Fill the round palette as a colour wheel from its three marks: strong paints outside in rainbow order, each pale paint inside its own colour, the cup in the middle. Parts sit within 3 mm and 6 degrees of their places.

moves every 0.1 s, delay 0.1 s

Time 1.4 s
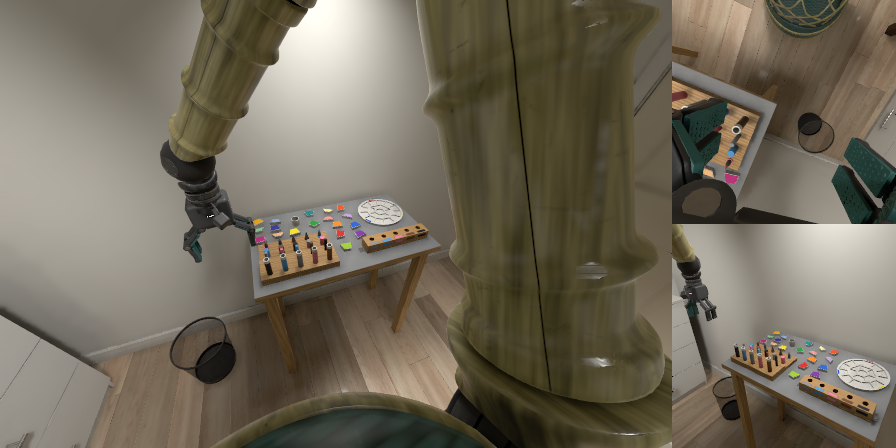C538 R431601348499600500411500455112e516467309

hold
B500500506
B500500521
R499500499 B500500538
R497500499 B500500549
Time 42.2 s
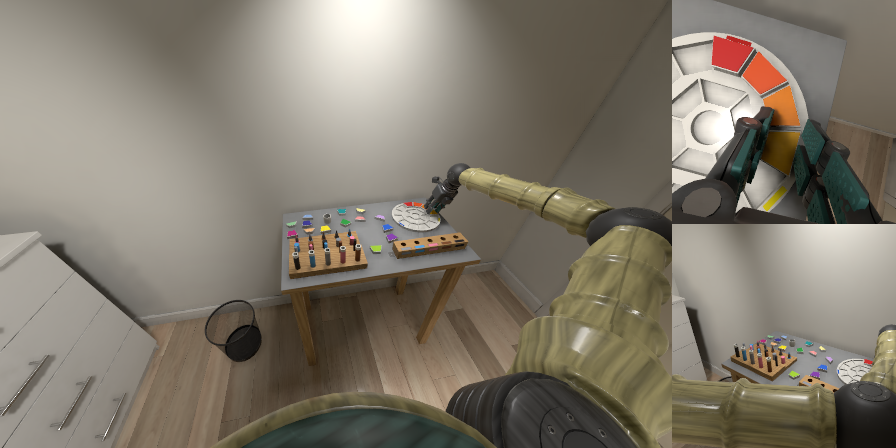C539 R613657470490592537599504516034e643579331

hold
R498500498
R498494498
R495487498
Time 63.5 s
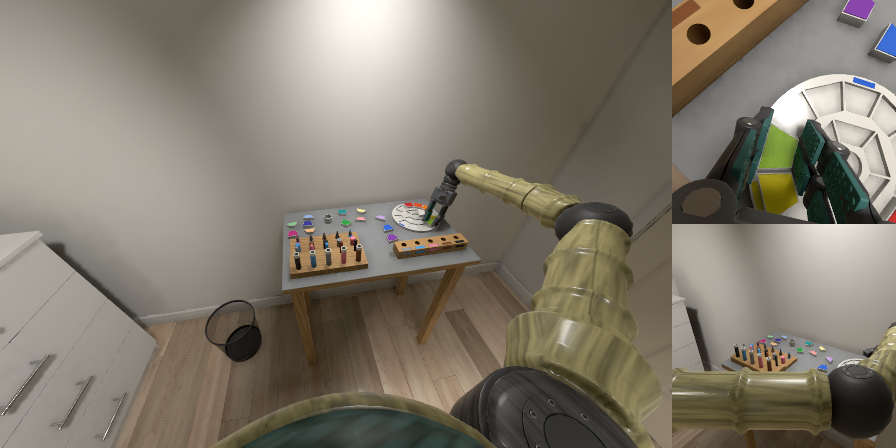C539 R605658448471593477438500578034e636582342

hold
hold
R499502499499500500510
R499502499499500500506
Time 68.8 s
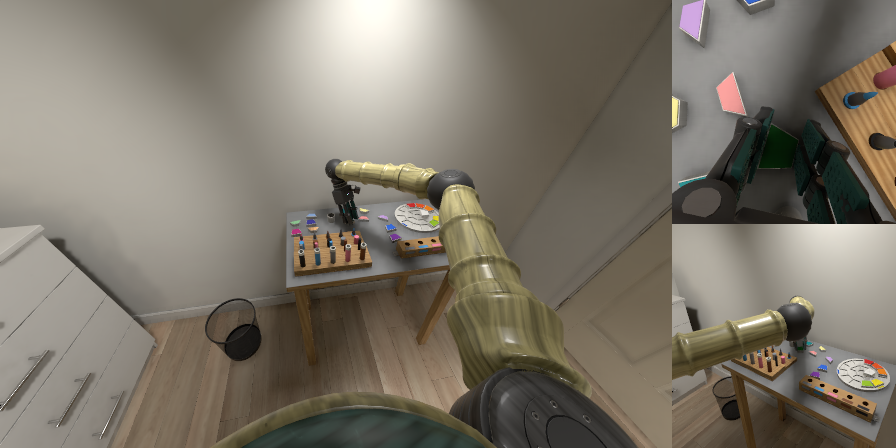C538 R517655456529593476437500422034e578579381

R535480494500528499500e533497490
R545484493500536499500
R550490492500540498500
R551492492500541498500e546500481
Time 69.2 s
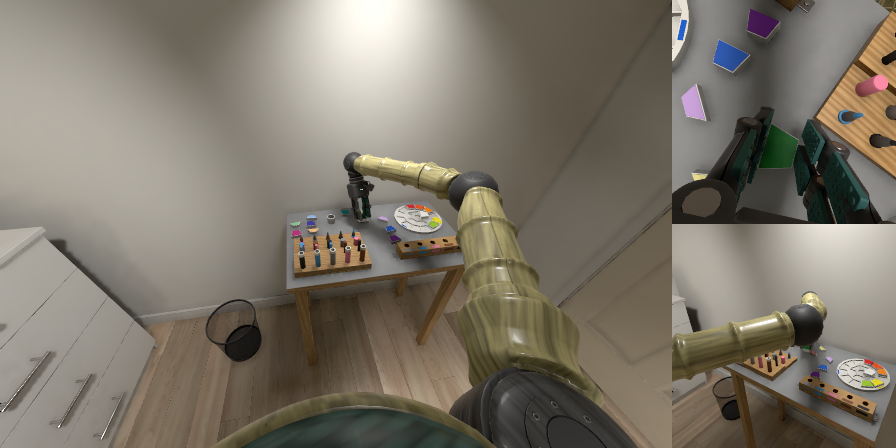C538 R533650453518593467410502457034e591579378

R550492493500542498500e547503478
R550494494500542498500e545503478
R550496494499541498500e544501475
R550498494499541498500e543503474
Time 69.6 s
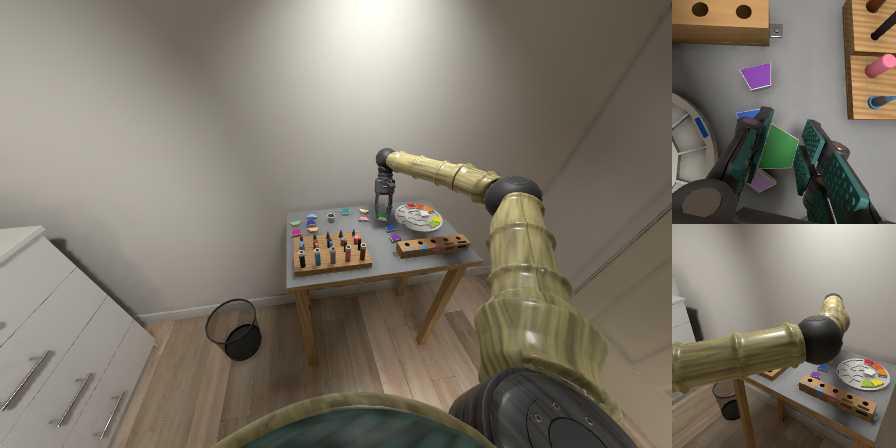C538 R555647451497593463402505519034e611578369

R551498495499542498500e543503471
R551499496499542498500e542502468
R550501496498541498500e538501468
R549503496498540498500e536502468
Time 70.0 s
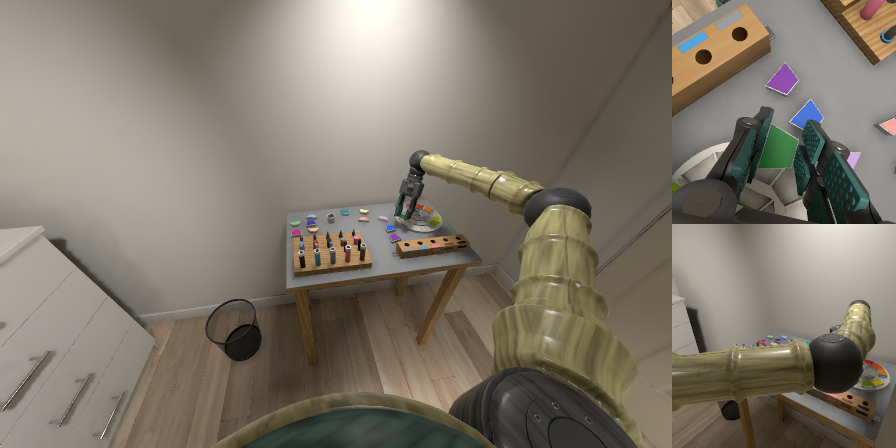C538 R577647449477592469432508573034e629579356

R545505496499536499500e533504470
R537507496499530499500
R526508497499521499500
R513508498499512499500
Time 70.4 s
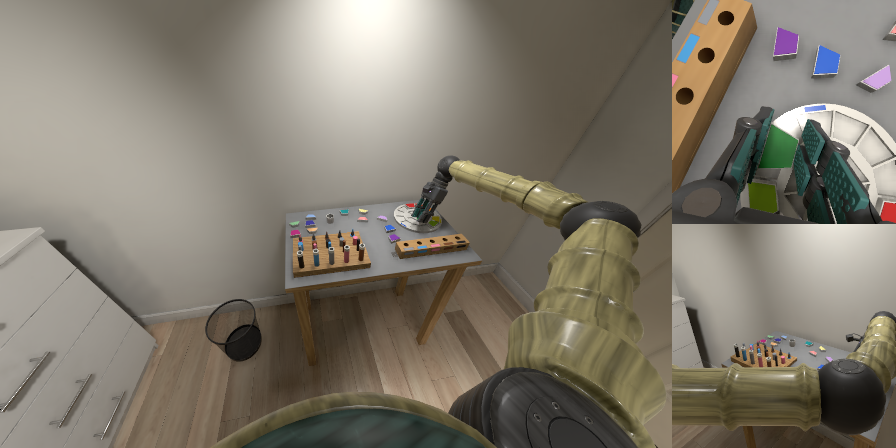C539 R594650447465592482476510596034e641580343

R504505498500506499500
R498500497
hold
hold
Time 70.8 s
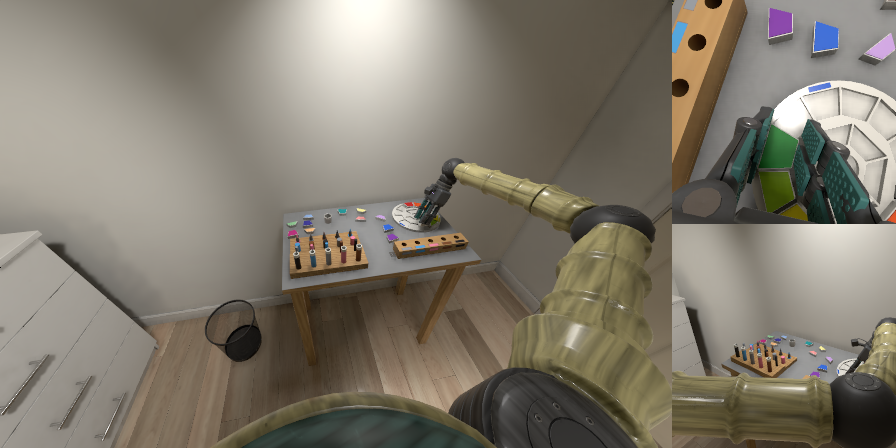C539 R593653445464592484484510598034e639580337

hold
R495497497500500500500
hold
R499498498
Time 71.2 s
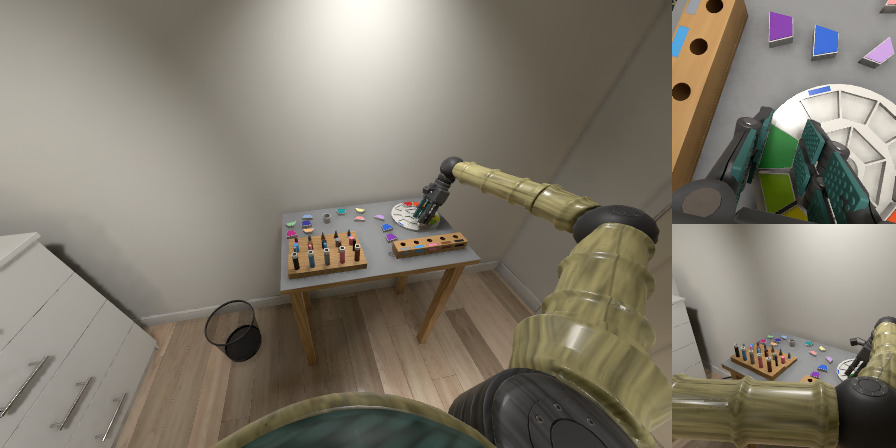C539 R591652443464592485484510598034e639580335

R502500498500501500500
R502504498
R501509498
R500511499
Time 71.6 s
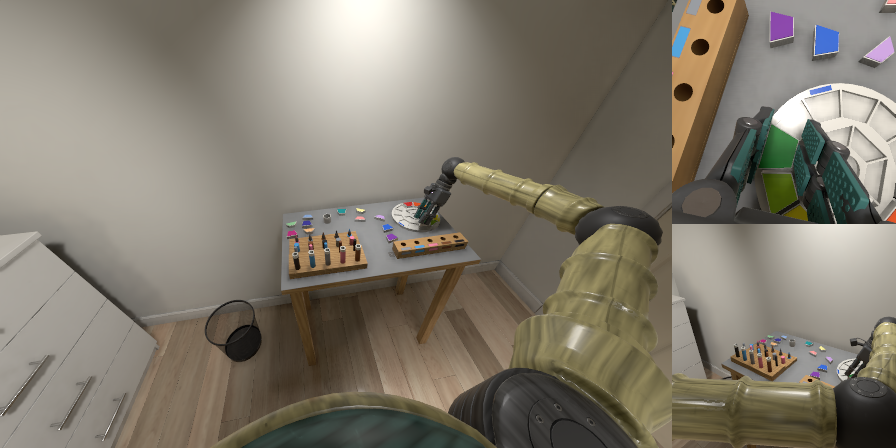C539 R592653443464592485485510598034e640580335

R500509500
R499505502
R499503503
R499503500504500500500
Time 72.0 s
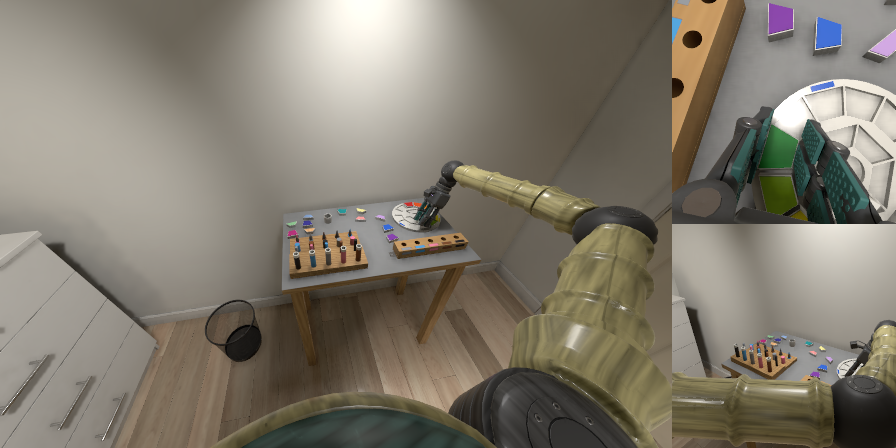C539 R593655444464592485485510598034e640581336

R499504497508500501500
R500505495507500501500
R500505497504500501500
hold
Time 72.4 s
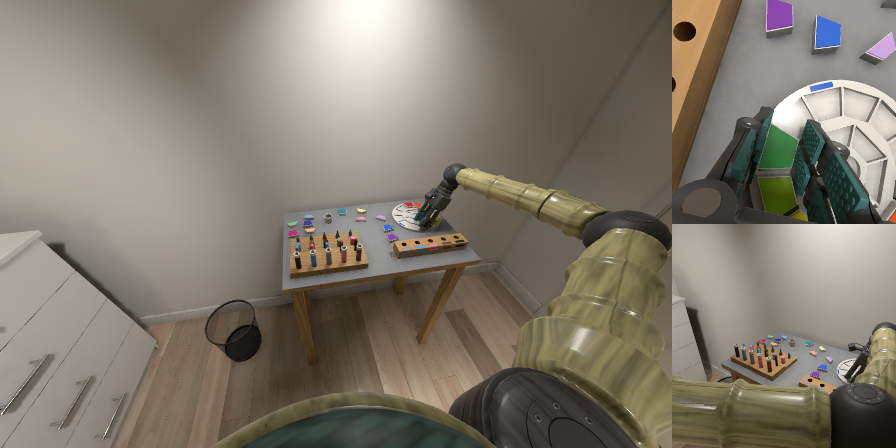C539 R594656445463593494485500599034e644581333

R500505500500500500500
hold
hold
R500499500
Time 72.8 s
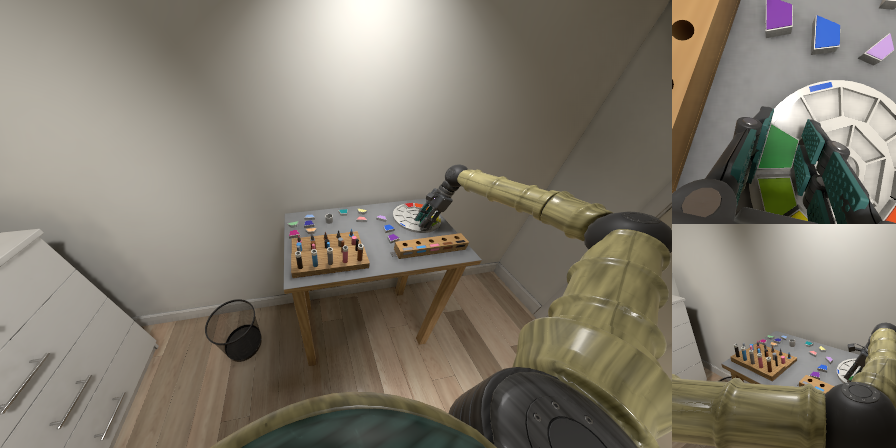C539 R596656445463593495485499599034e647581333

R500493500498500500500
R501488500494500499500
R501488500490500498500
R499493500492499499500
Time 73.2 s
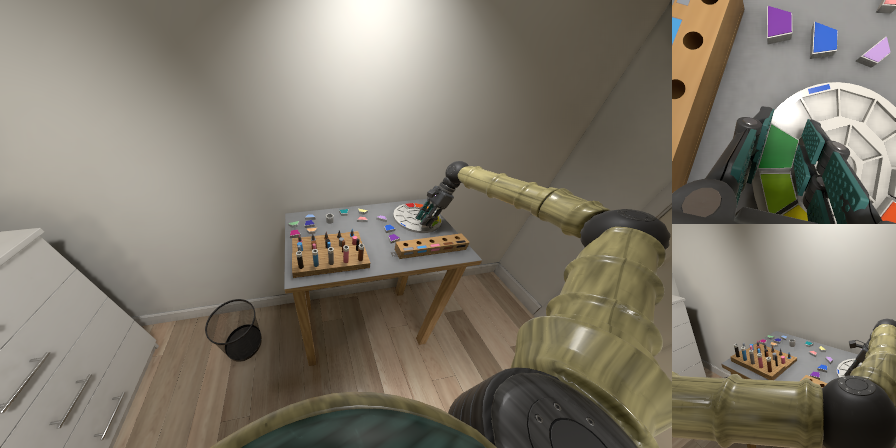C539 R597652446464593490485505599034e647581335

hold
hold
hold
hold
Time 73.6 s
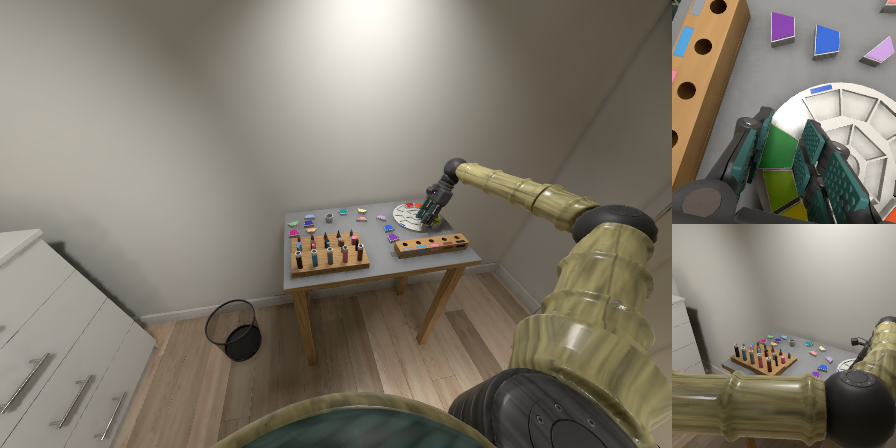C539 R596652445464592484484511598034e643580338

hold
R496498498
R495498498
R495499498
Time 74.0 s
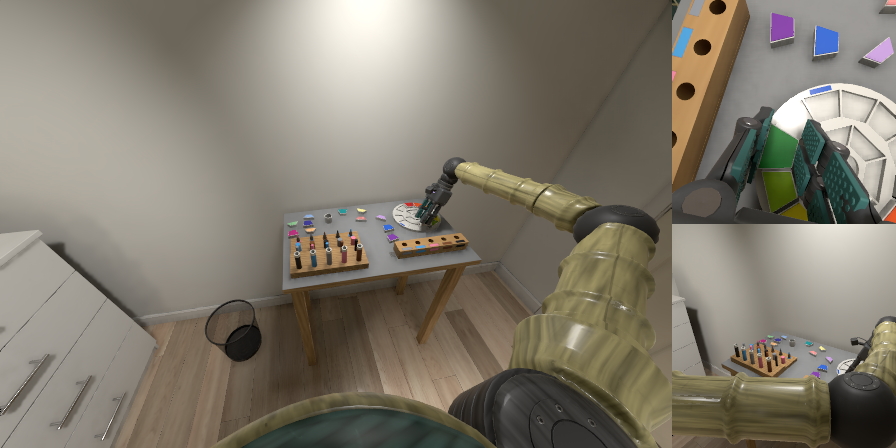C539 R594652444464592485484510598034e641580336

hold
hold
hold
R502502499
R505505500
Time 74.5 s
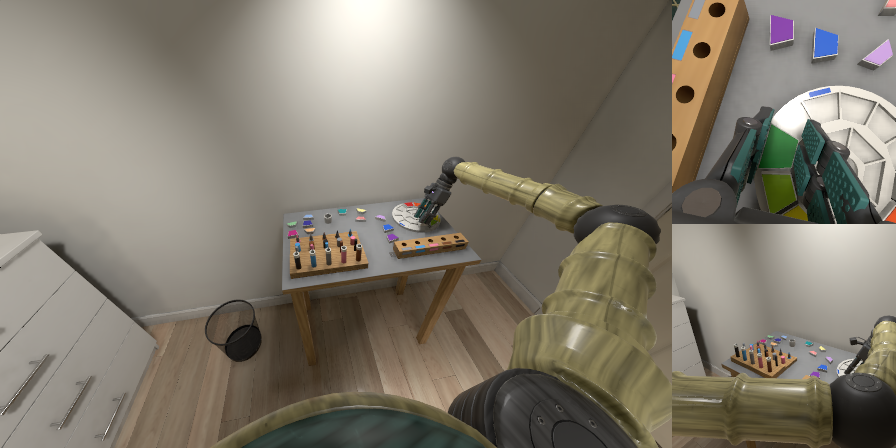C539 R593651444464592485484510598034e641580336

R504508500500501500500
R501510500
R500509499
R499507500
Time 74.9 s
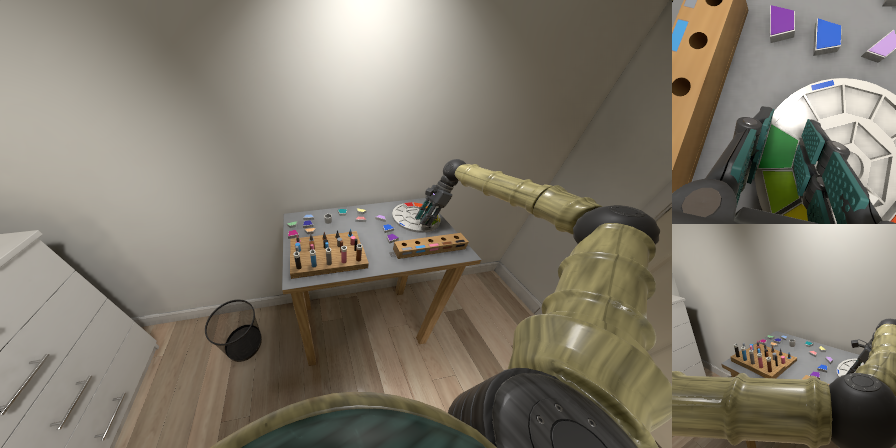C539 R595654444464592485485510598034e641580336

R499504501
R498502502
R498503500505500500500
R498504497509500501500
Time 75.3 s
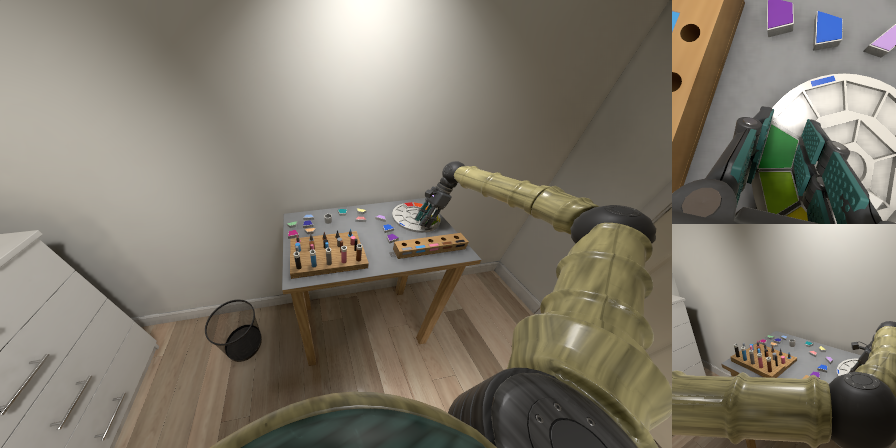C539 R595656445464592485485510598034e641580337

R500503495507500502500
R500502497503500501500
R499502498501500500500
hold
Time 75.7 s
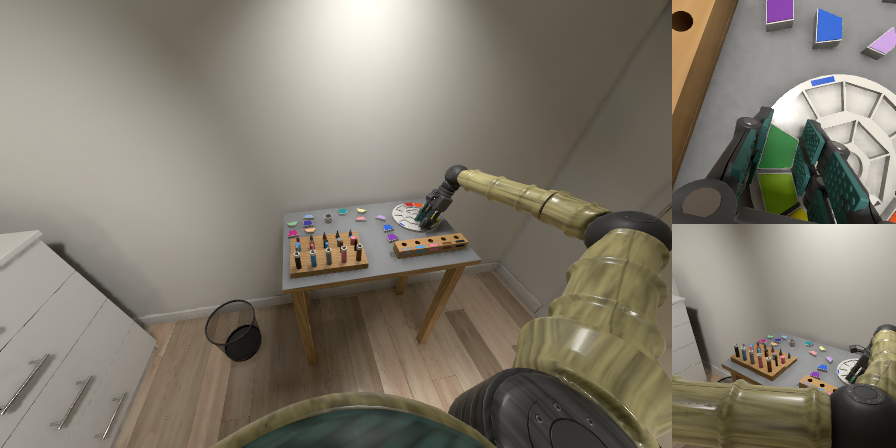C539 R595658445463593494485500599034e645581332

R499501499
hold
R499501499499500500510
R499501499499500500506
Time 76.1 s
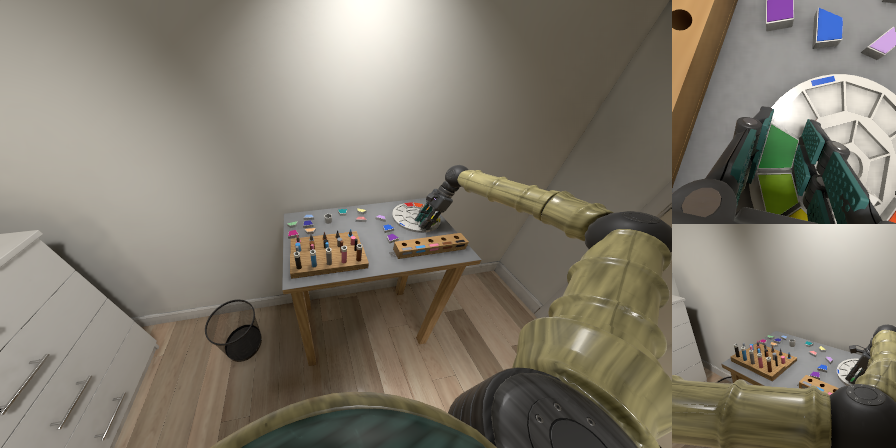C539 R596658445463593495485499599034e645581332

hold
hold
R499499499
R499493499
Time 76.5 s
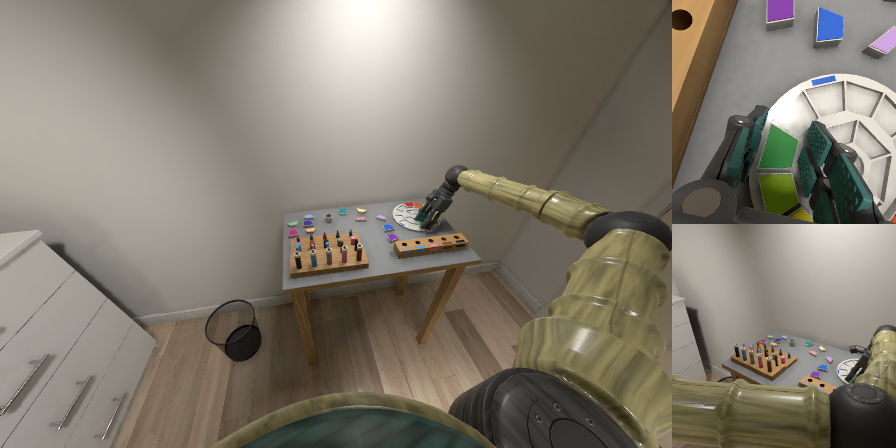C539 R596658445463593494485500599044e645581332

R495485500
R479480505e492501511
R459479512500501500504e484501521
R443484518500502499500e476499529
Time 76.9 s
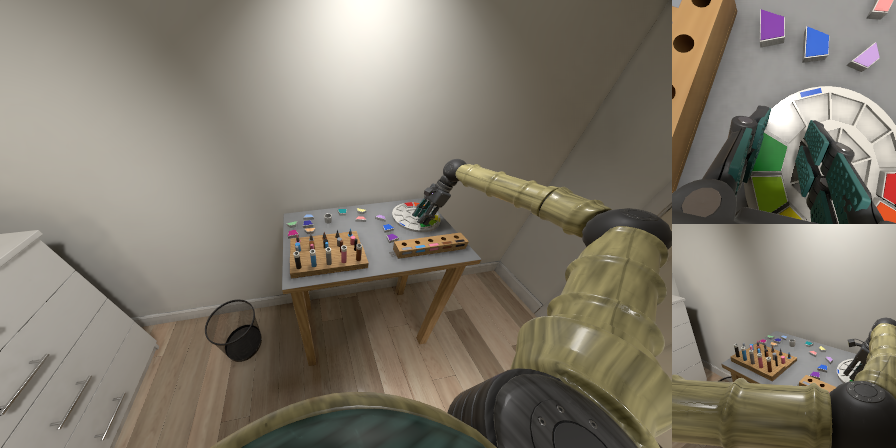C539 R590651446462592494485500599040e644580333

R434488520500502499500e469498535
R431492521e465500536
R430495521500502500500e462501536
R431497522500502500500e461502533
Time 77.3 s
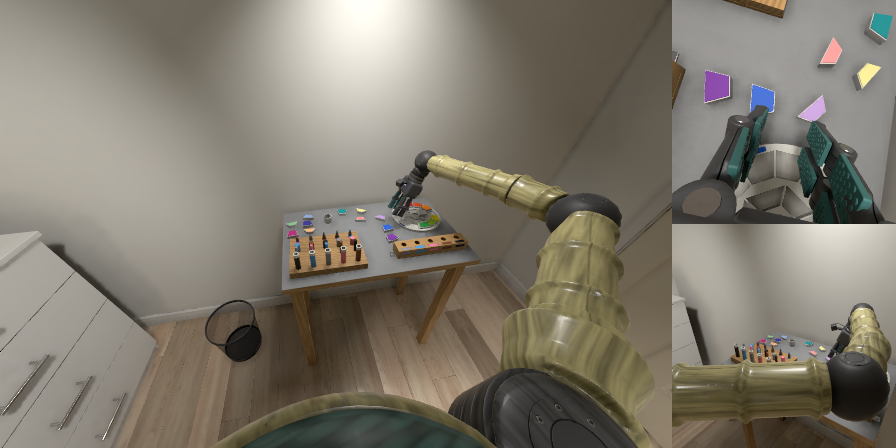C539 R562647455463593495488500599044e631579346

R433498522501502500500e459504533
R433501522501502500500e456504532
R434503522500503500500e453505531
R437506523e452508528
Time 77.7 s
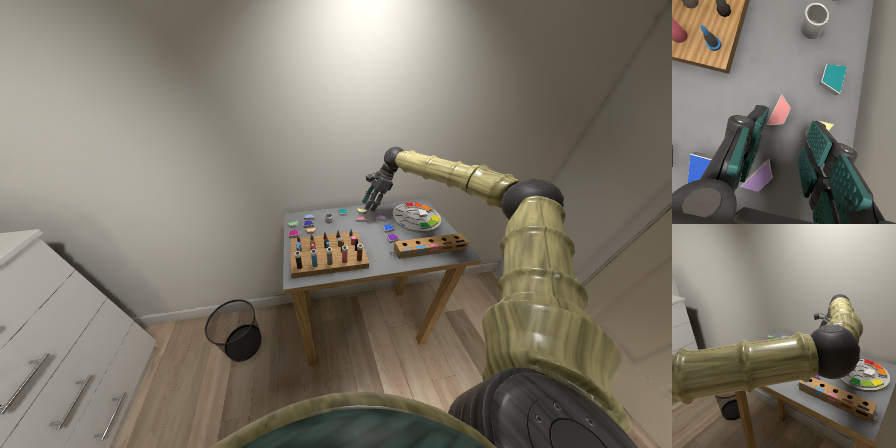C539 R534645466463593496491500600044e615577362

R441509522501502501500
R452512520501502501500
R466514517
R482515512
